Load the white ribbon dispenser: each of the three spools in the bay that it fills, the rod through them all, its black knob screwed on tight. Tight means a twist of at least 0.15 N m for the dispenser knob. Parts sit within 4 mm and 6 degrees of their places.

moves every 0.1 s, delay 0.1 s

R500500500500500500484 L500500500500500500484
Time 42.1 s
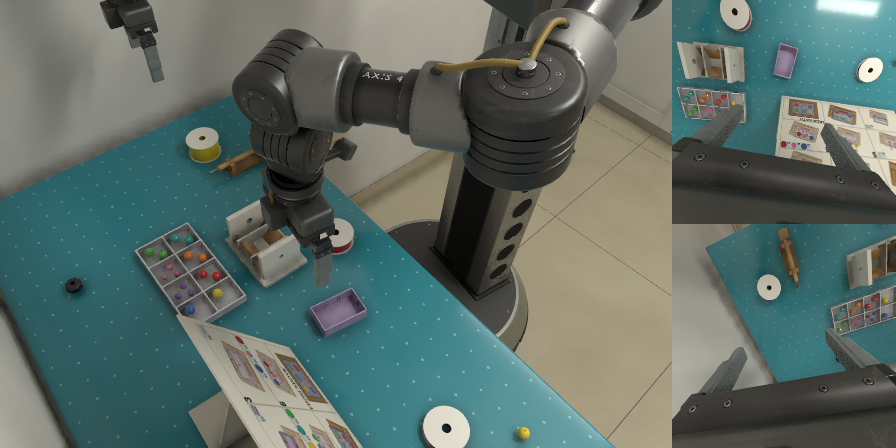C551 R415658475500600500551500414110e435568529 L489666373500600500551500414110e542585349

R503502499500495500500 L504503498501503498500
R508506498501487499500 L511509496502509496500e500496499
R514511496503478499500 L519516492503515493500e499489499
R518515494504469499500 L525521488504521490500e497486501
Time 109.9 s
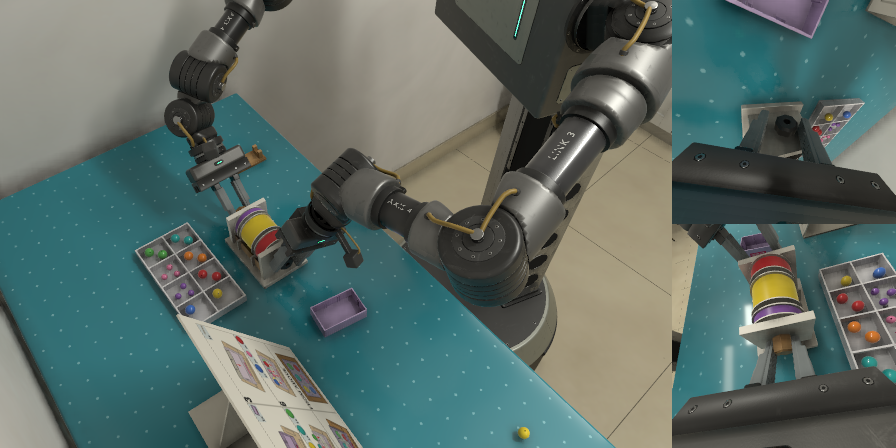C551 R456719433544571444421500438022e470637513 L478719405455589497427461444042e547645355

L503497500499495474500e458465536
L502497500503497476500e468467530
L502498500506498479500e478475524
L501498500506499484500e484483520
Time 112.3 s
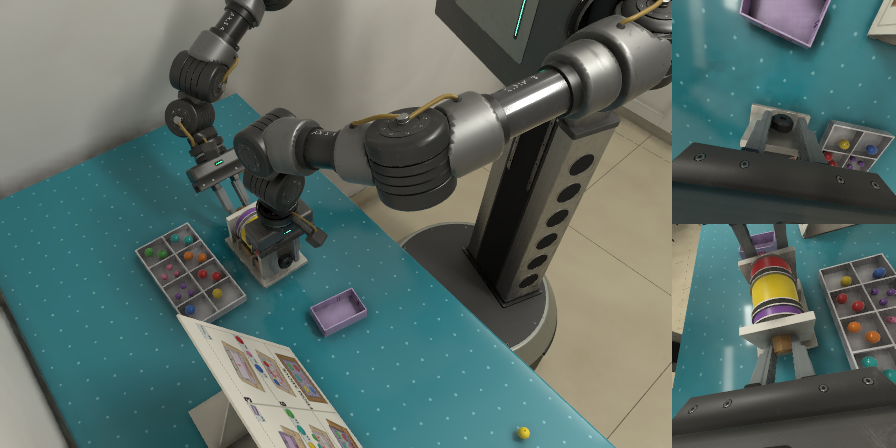C551 R457719433543571444421500439022e470637514 L478721405501600500420501439036e524625377

L504525502
L509508506
L509484506
L504469502e501479492
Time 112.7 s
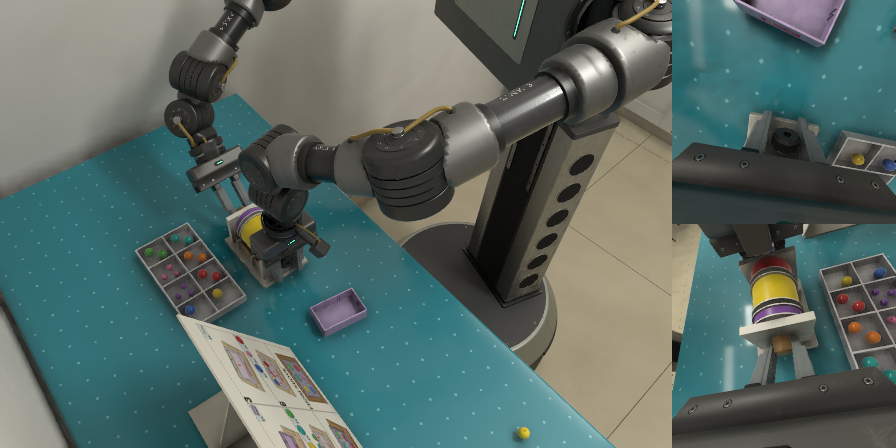C551 R457719433544570444421500438022e470637513 L479726406500600500421500439036e524629377

L497475497e498481498
L492491493
L493515493
L498530498
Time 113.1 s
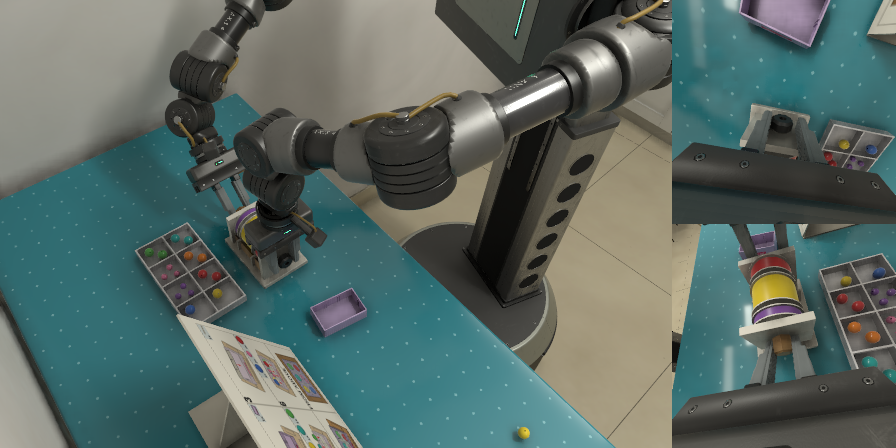C551 R457719433543571444421500439022e470637513 L477719405501600500421500439035e524623376

L504525502
L510507506
L509484506
L504470503
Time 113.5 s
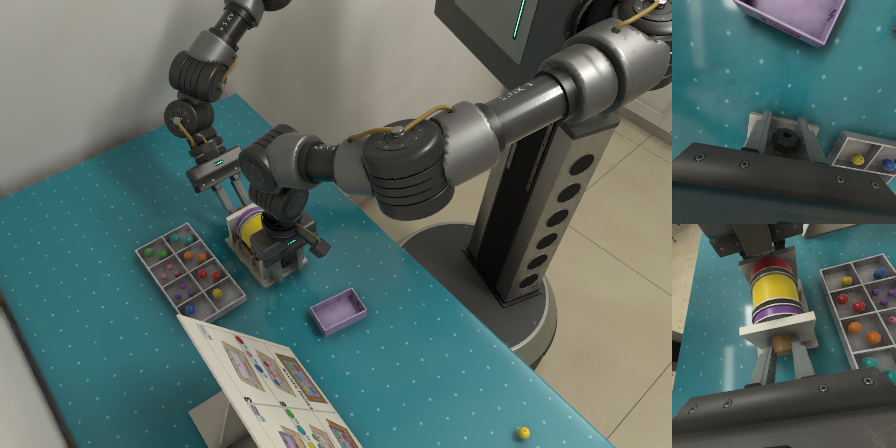C551 R457719433544570444421500438022e470637513 L479726406500600500421500439036e524629377

L497475497
L492488493
L493497494
L496500497
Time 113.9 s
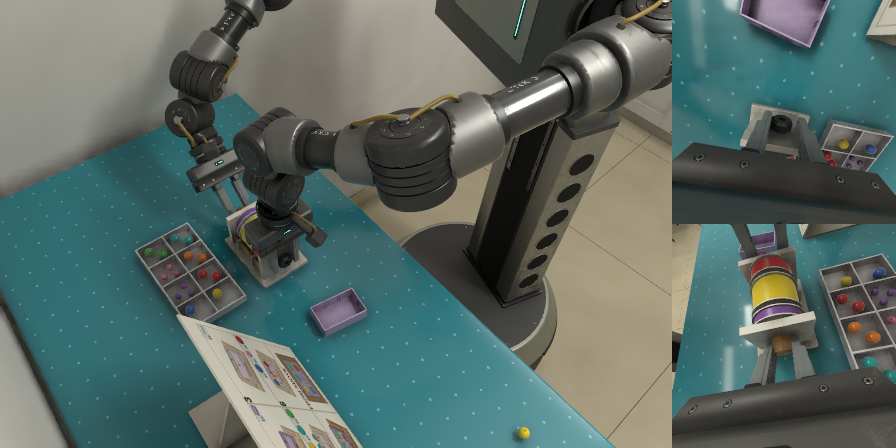C551 R457719433543571444421500439022e470637513 L478718405501600500421500439035e524624376

hold
hold
L498517498
L499531499
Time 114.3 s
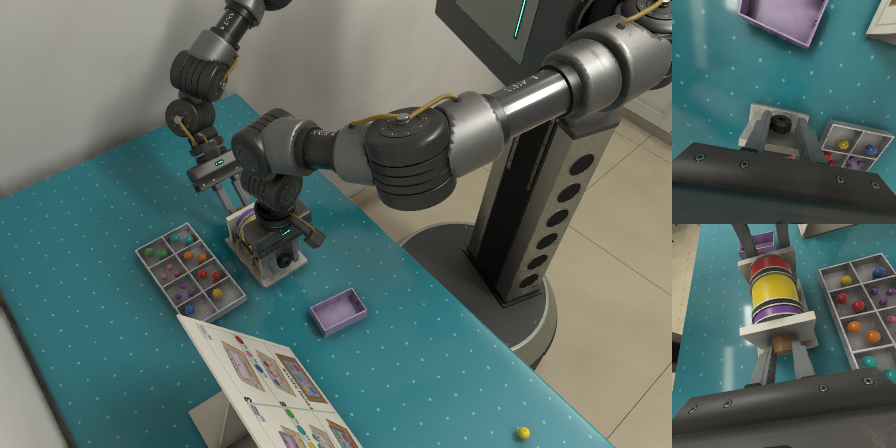C551 R457719433543571444421500439022e470637514 L477719405501600500420501439036e524624376

L504526502e501514503
L509508506
L509484506
L504469503
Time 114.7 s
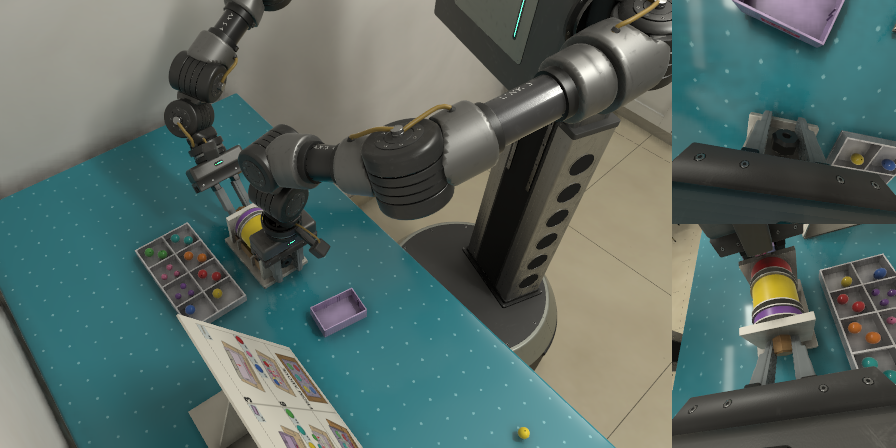C551 R457719433544570444422500438022e470637513 L479725406500600500421500439036e525628376

L497474498
L492491494
L493515494
L498530497
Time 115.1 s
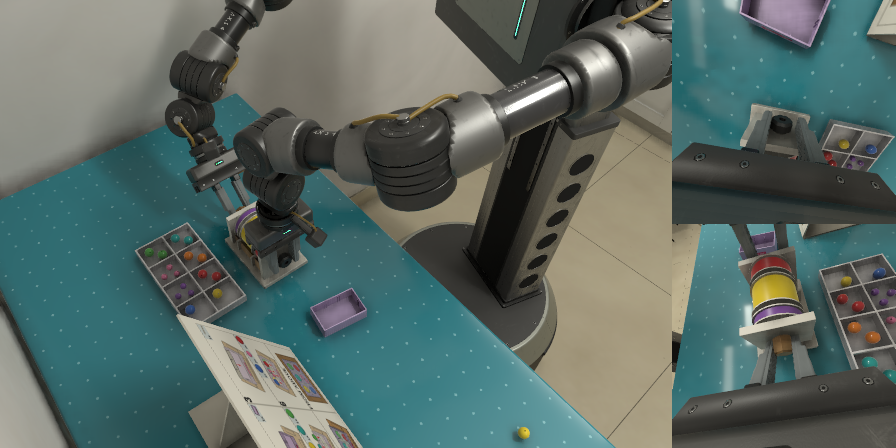C551 R457719433543571444421500439022e470637513 L477719405501600500421500439036e524624376

L504525502
L510508506
L509485506
L504469502e500478493
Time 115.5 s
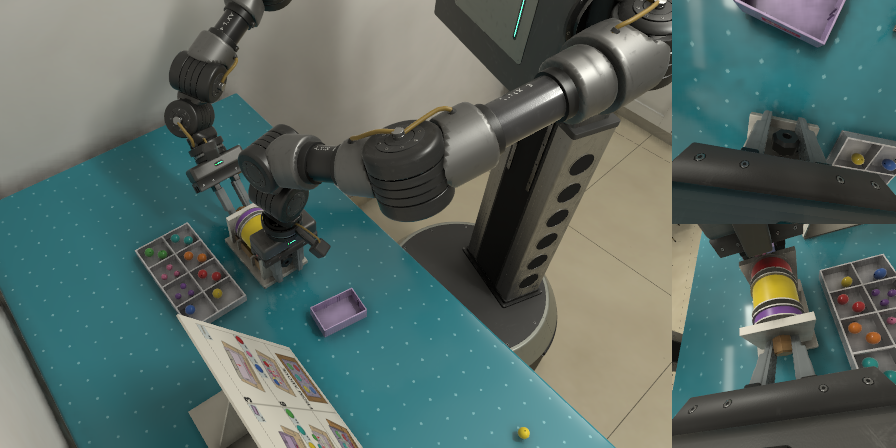C551 R457719433544570444422500438022e470637513 L479726406500600500421500439035e525630377

L498474498
L492491494
L492514494
L497530497
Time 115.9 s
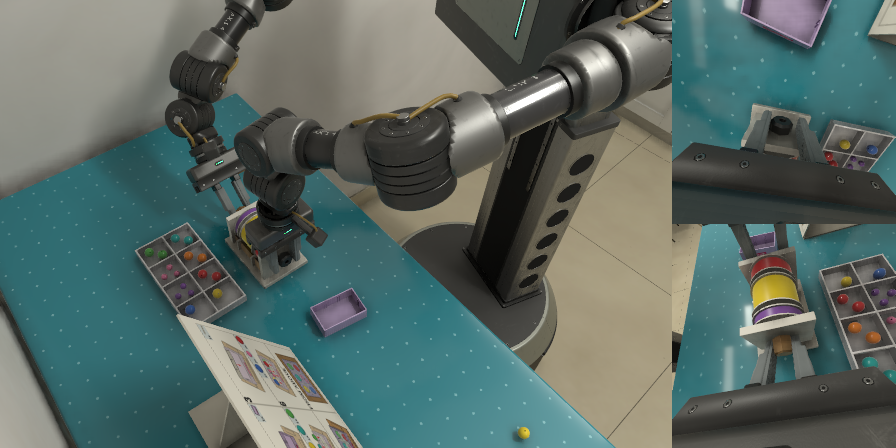C551 R457719433543571444421500439022e470638513 L478719405501600500421500439035e524624376

L504526502
L509509506
L508485506
L504469503
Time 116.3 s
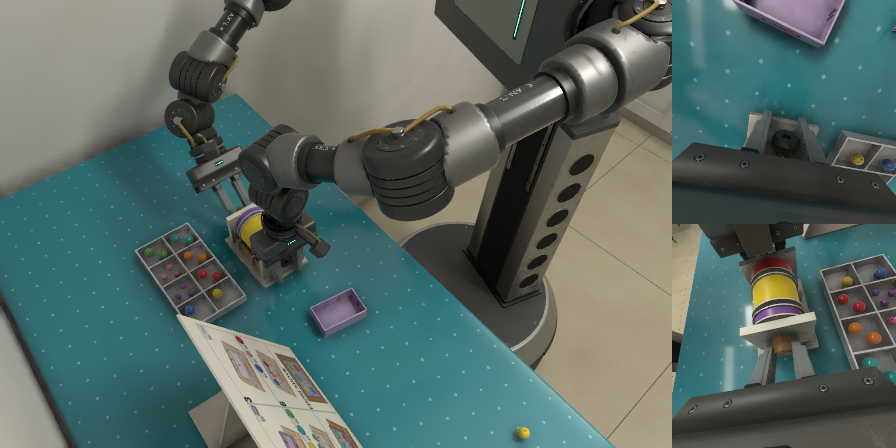C551 R457719433544570444421500438022e470637514 L479726406500600500421500439036e524629377

L497474498
L492490494
L493514494
L498530498
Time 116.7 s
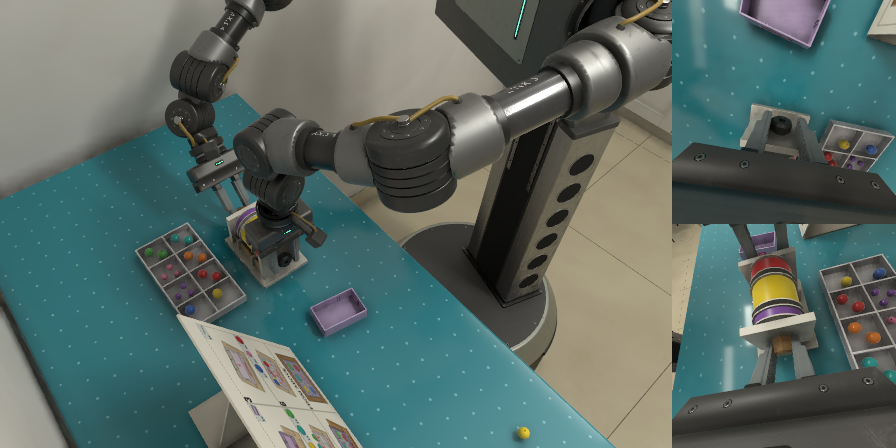C551 R457719433543571444421500439022e470638513 L478719405501600500421500439036e524624376

L504526502e501514503
L509510506e503503497
L508486505e501489494
L504469503
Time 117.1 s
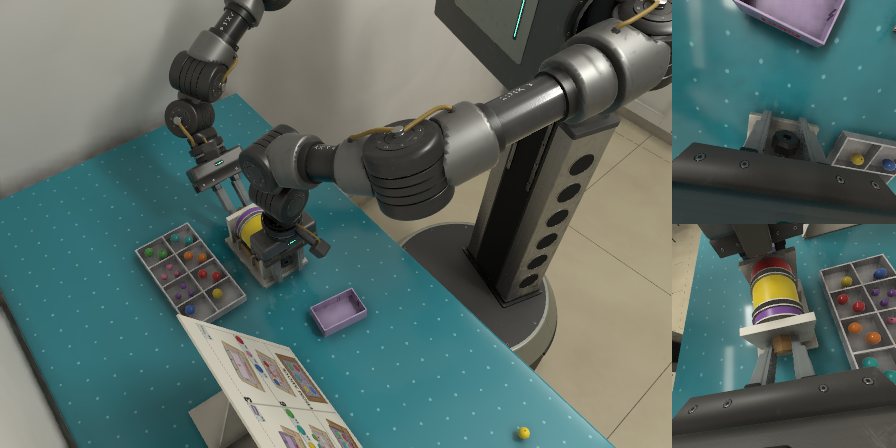C551 R457719433544570444421500438022e470637514 L479726406500600500421500439037e524629377

L497472499
L491486495
L493513494
L497530497
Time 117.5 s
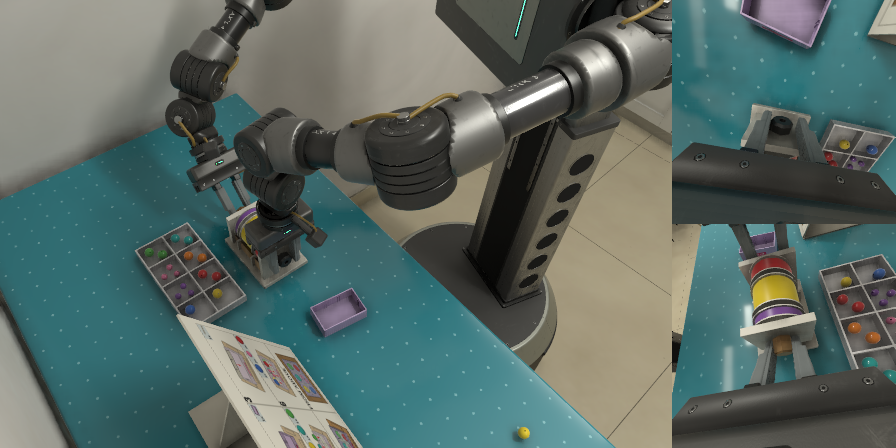C551 R457719433543571444421500439022e470637514 L478719405501600500421501439036e524624376

L504528501
L509512505
L508486505
L504469503
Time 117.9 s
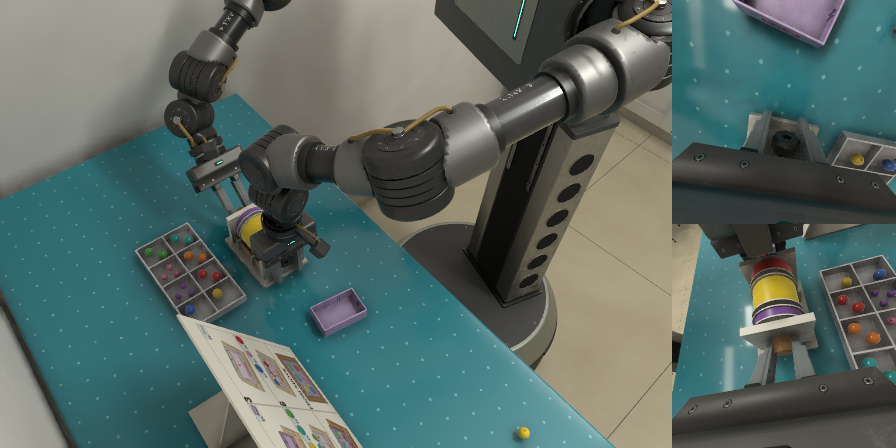C551 R457719433544570444421500438022e470637514 L479727406500600500421500439036e524629377

L497471499
L491485495
L493511495
L496530497
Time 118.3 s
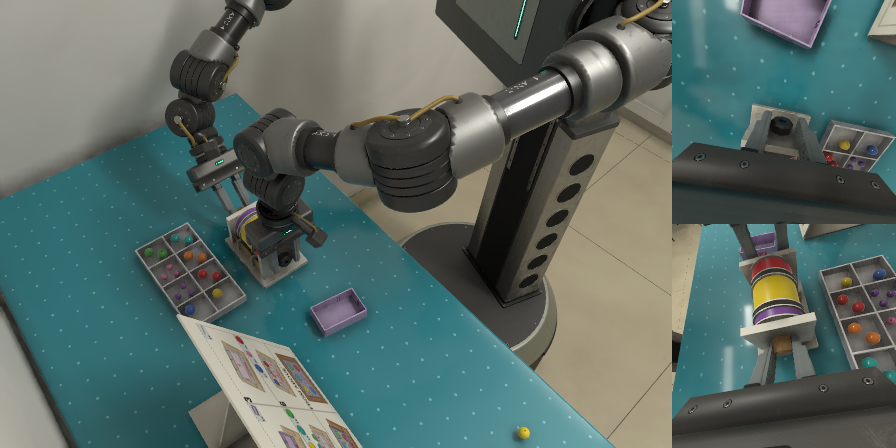C551 R457719433543571444421500439022e470637514 L478719405501600500421501439036e524624376

L503529501
L509514505e503506497
L508492505e502492494
L505479503e501485494
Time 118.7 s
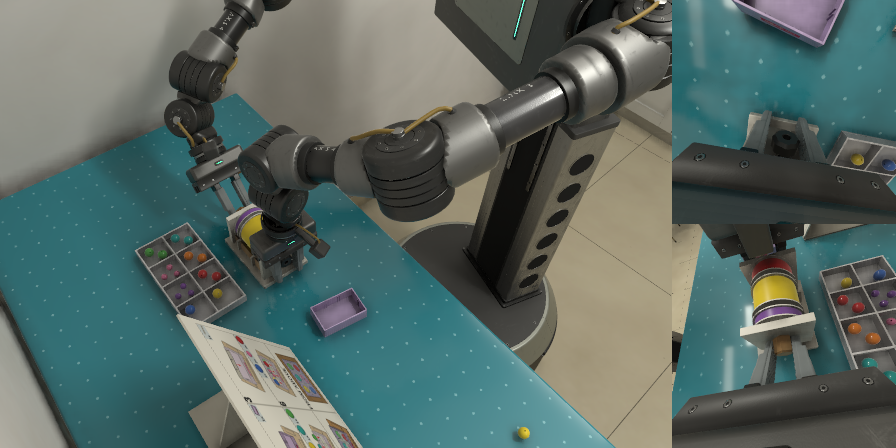C551 R457719433544570444422500438022e470637514 L479727406500600500421500439036e525629377

R501500500500501500500 L501479502
R501499500 L497488500
L497495499
hold
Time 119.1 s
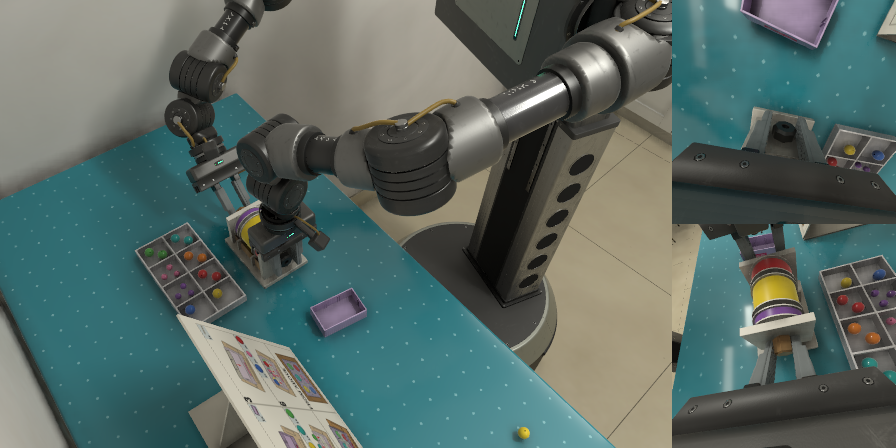C551 R457719433544570444421500439022e470637514 L479721406500600500421500439033e524626376

hold
hold
hold
hold
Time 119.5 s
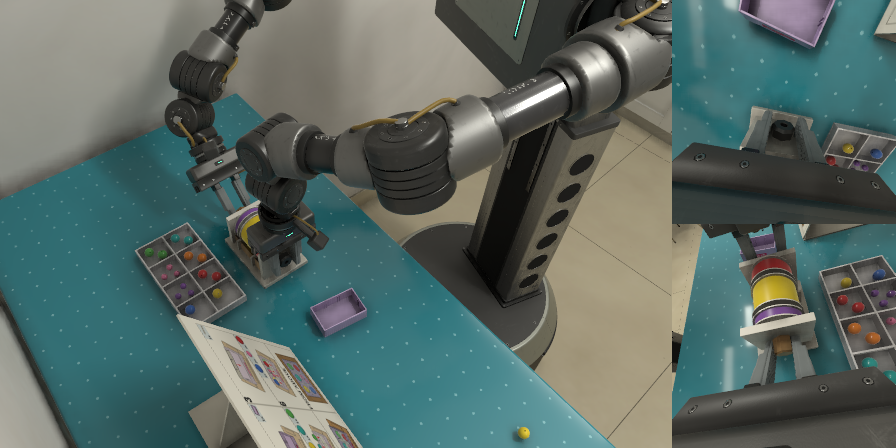C551 R457719433544570444421500439022e470637514 L478721405500600500421500439033e524625376

hold
hold
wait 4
L502500501506500492500
L503500501512500484500
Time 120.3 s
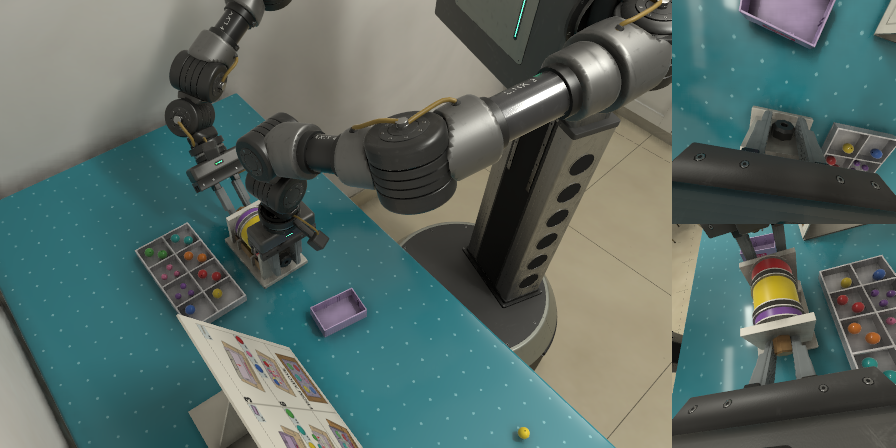C551 R457719433544570444421500439022e470637514 L479721405505600503421505439033e524626377

L503501502515500481500e485503535
L502500503514500483467
L499497502509500490500
Le495500515
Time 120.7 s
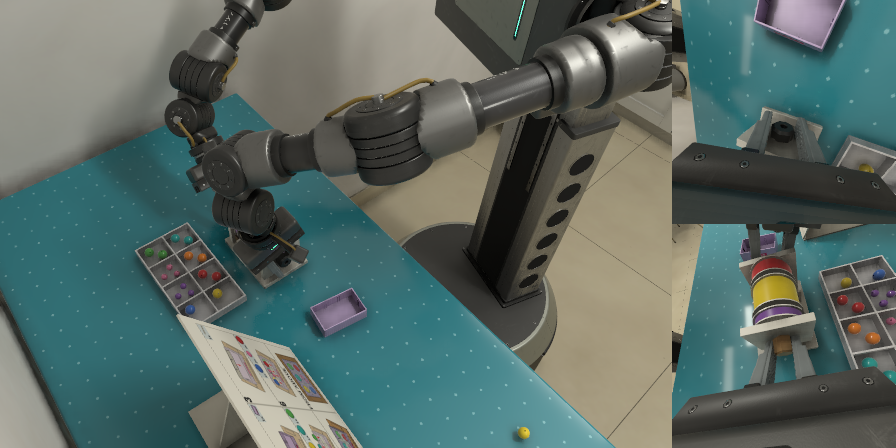C551 R457719433544570444421500439022e470637514 L479721406526594520425533443030e519627389

L500498499
L500499499499499501500
L500499499496499504500
L499499498494500507500
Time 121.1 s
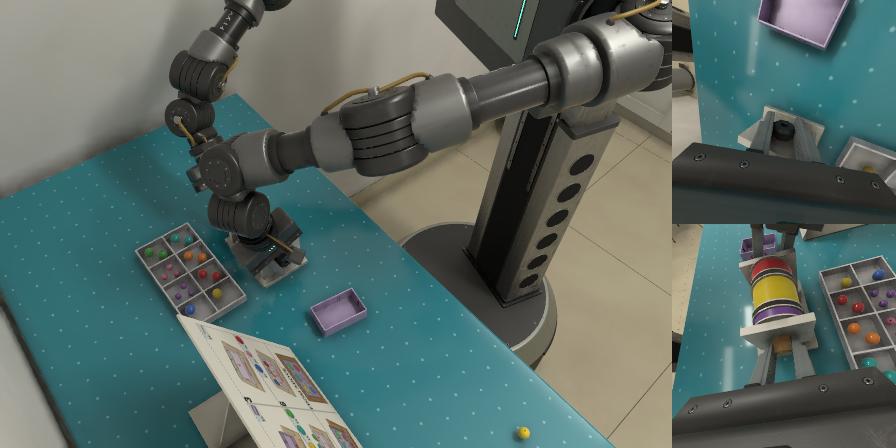C551 R457719433544570443421499438022e470637514 L479721406526595520425533442027e518627391

L499499498492500510500
L499499498492500511500
L499499498492500511500
L499499499493500510500
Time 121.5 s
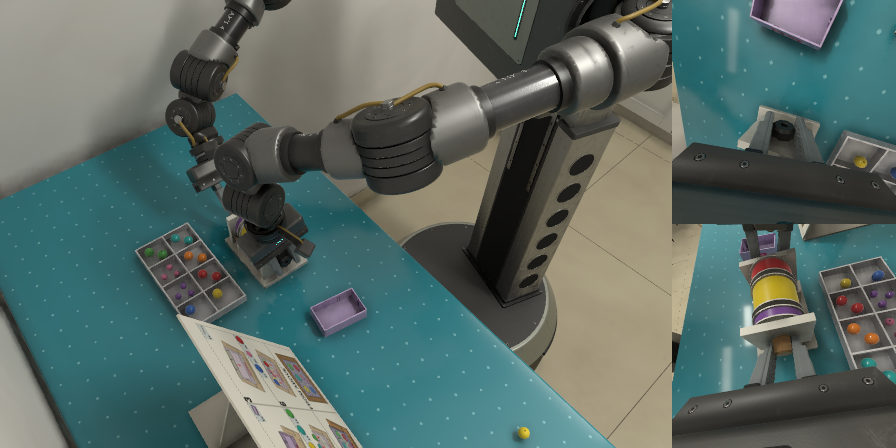C551 R457719433543570443421499438022e470637514 L479721406515598511422518440029e521625383

hold
L500499500498500503500
hold
hold
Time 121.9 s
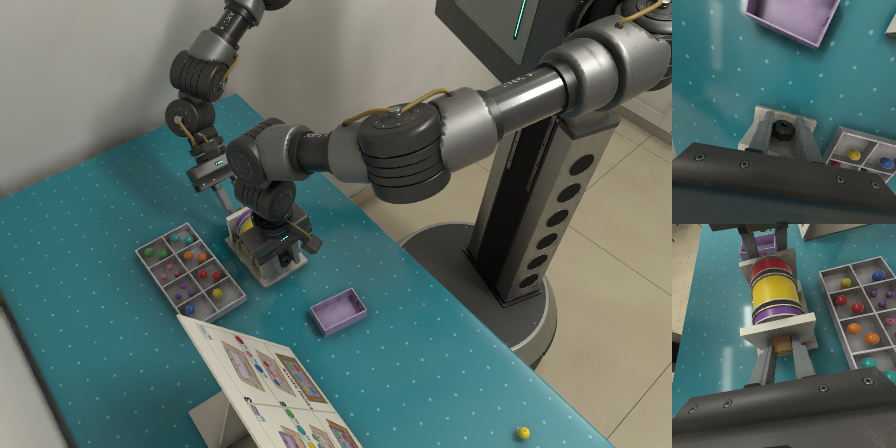C551 R457719433543570443421499438022e470637514 L479721406508600506421510439029e523624379

R501500500501500499524 L500499500499500501517
hold
hold
hold
R500500499
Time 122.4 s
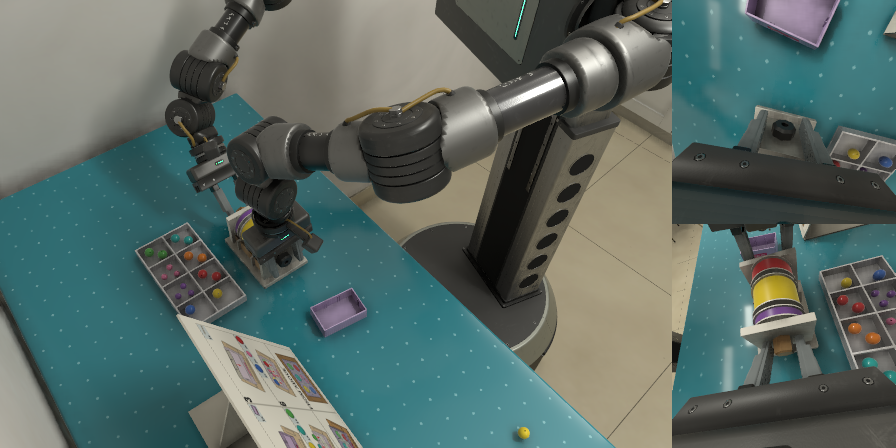C551 R457719433544570444421500438045e470637514 L479721406507600505421509439046e523624379

hold
R500499500 L500498499
R496493505 L500489499
R491485510 L499478499
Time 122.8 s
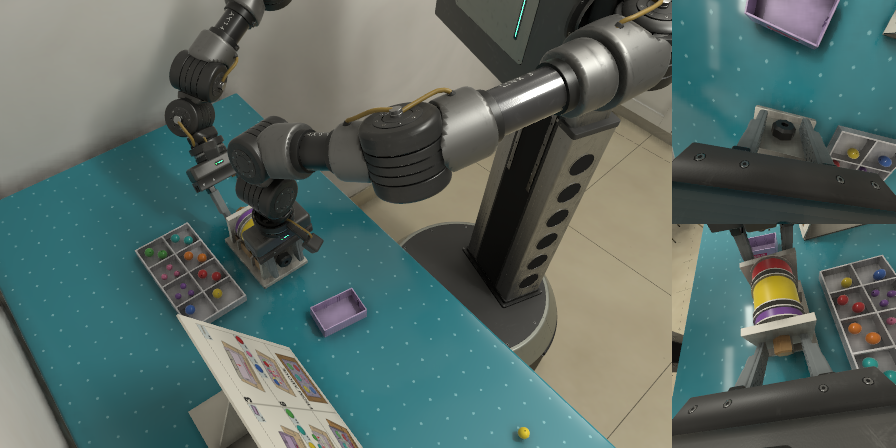C551 R457718433544570444421500438046e470637514 L479720406507600505421509439046e523622378

R487475516 L498466499
R486467519 L498458499e501469495
R487464518 L498456499e502463496
R489467515 L499460499e502467499
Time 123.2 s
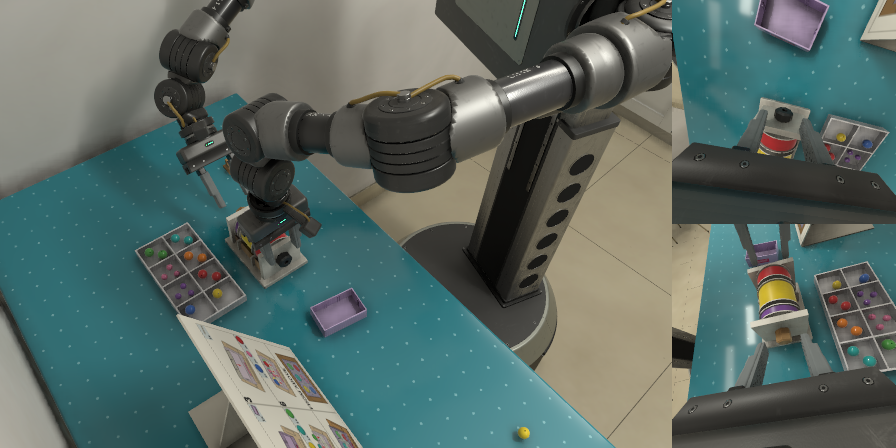C551 R452709439544570444421500439046e467630520 L478708405507600505421508439046e523614376

R492475511 L499469499e502476500
R494482507 L499480499e501481502
R498492503 L500491499e501489501
R499497501 Le500496501
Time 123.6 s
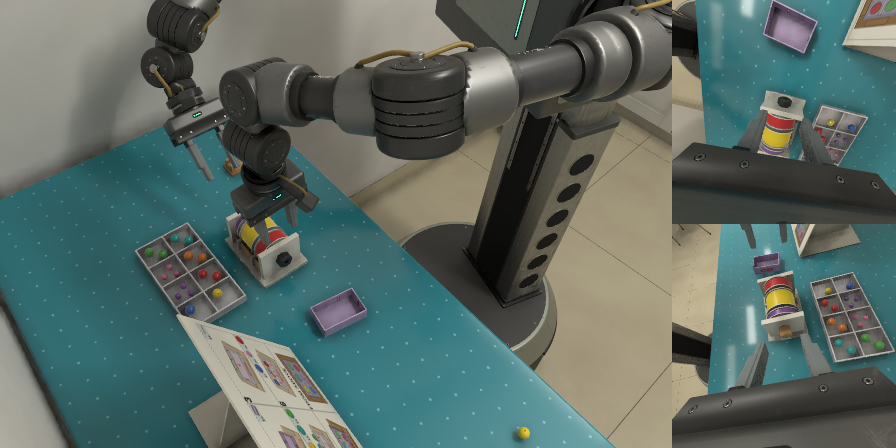C551 R448698444544570444421500439046e464622526 L477694405507600505421508439046e524603376

hold
hold
hold
hold
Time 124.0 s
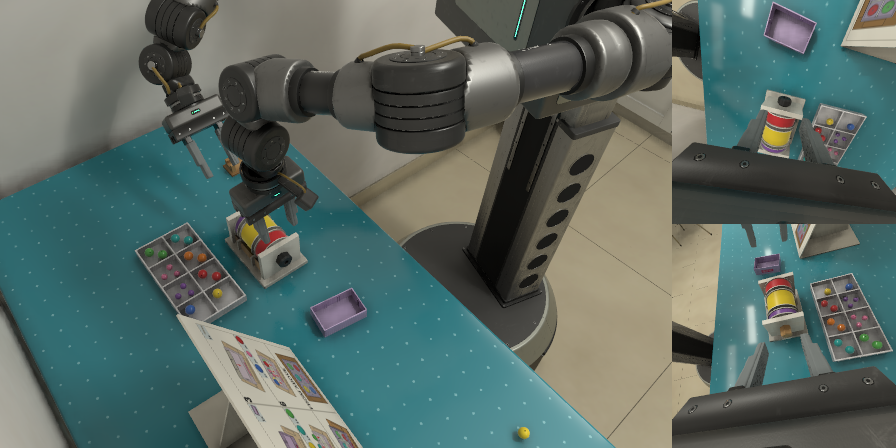C551 R448697444544570444421500438046e464622526 L477693404507600505421509439046e524602376

hold
hold
hold
hold
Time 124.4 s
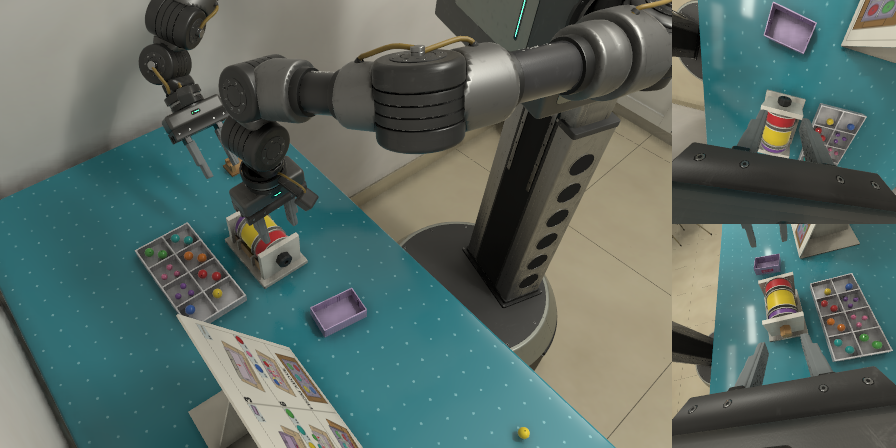C551 R448697444544570444421500438046e464622526 L477694405507600505421509439046e524602376

done
